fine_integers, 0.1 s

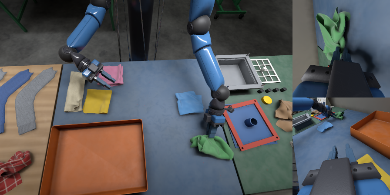R 431 -132 135, 44 82 -37, 88 -47 1, 29. L 649 380 27, 72 2 -69, -69 -2 -72, 13. Base. Camera 738 10 704, -39 5 -92, 0 100 6
43076,-13183,13481,-18993,-11402,-12884,2889,64892,37975,2653,-17703,17159,-7319,1325,0,0,0

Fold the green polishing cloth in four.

43056,-13188,13490,-18991,-11402,-12887,2890,64907,37977,2820,-17708,17161,-7314,625,-3,-2,-1
